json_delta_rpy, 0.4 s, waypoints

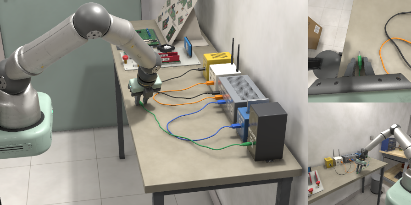R 468 140 17, -11 45 -88, 97 24 0, 22. Base. Camera 269 -1555 893, 13 88 -46, 99 -15 -2

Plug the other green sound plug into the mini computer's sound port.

{"arm": {"rotation": {"roll": 0.1, "pitch": 0.2, "yaw": 0.3}, "grip": 0.00}, "base": {"forward": -0.2, "left": 0.3, "turn_left": 0.0}}
